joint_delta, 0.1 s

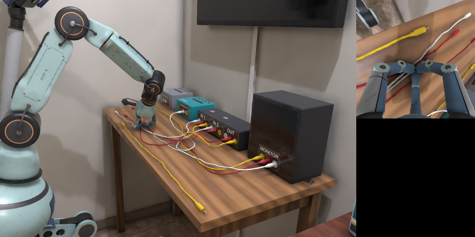R joints 4 11 109 39 61 -65, 433 104 7, -7 54 -84, 81 52 26, 6, tips 0 -11 132, 9 5 133, -10 6 133. Torso joints 24. Base. Camera 45 -1046 436, 42 85 -31, 90 -44 1

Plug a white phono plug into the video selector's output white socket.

R498508496502496499494t500503499i496497497m504497497
